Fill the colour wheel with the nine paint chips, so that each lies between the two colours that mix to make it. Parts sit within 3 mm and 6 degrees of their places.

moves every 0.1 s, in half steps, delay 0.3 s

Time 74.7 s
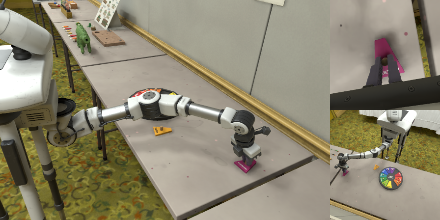C532 R586673437531593517547500412012e489632469

R449442550500508500500
R429464568500508502500
R416484581498510502500
R410496586498510502500
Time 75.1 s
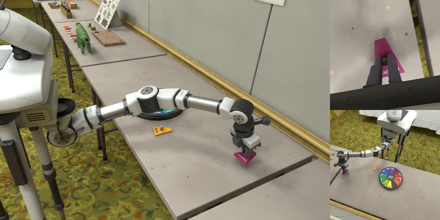C532 R583662440532593516545500411012e486626472

R408500586498510502500
R410500584498508502500e418502603
R410500584498508502500e415506593
R410500586500510502500e408508586
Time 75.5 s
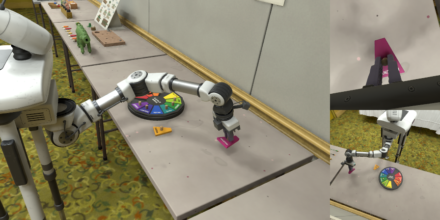C532 R566657456533593514539500408012e474621497

R410500586500510500500
R410500584498510500500
R412500586498510502500
R412500586500510502500
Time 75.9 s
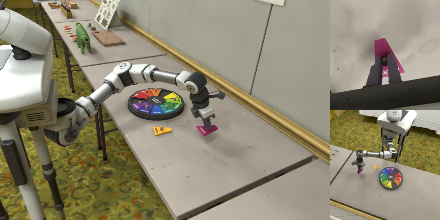C532 R547657474534593512532500405012e455621517

R410500586500508502500
R410500586500508502500
R410500584498510500500e393540533
R412500584500510500500
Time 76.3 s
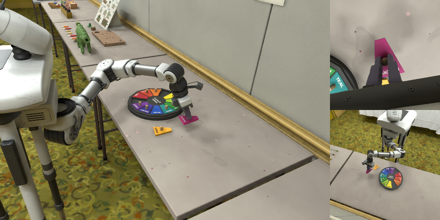C532 R528657491535593509525500403012e433624531

R412500584500510500500
R412500584500510502500
R412500586500508502500
R412500584500508500500
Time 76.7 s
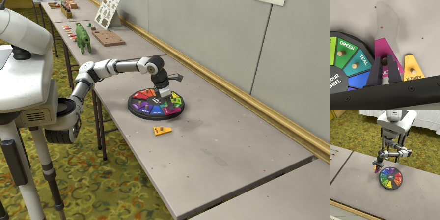C532 R509657509535593507518500402012e409632538

R412500584500510500500
R414502583500510502500
R420508577500508502500
R430514566500508500500
